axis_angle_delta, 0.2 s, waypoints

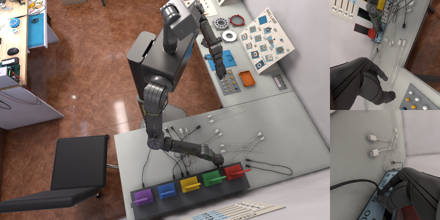R 528 -293 824, 37 -44 -82, 75 66 -2, 1, tips 15 30 104, 14 49 105, 6 38 53, -8 36 47, -18 35 42. L 335 258 968, 39 18 -90, -42 91 0, 16, tips 13 -19 105, 13 -59 105, 5 -36 62, -8 -34 55, -18 -33 50. Base. Camera 277 -554 2103, -16 34 -93, 92 40 -1

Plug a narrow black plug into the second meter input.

right position: 0.4 -0.7 -0.2; rotation: -0.81 -0.21 -0.55 0.4; gripper: 0.0; thumb: 0.1 3.1 -1.6; index: 0.6 -3.1 -1.9; middle: 0.0 0.0 0.0; ring: 0.0 0.0 0.0; little: 0.0 0.0 0.0
left position: 0.0 -0.1 0.0; rotation: 1.00 0.07 0.00 0.1; index: 0.0 0.0 0.0; middle: 0.0 0.0 0.0; ring: 0.0 0.0 0.0; little: 0.0 0.0 0.0
base: 0.0 0.0 0.0
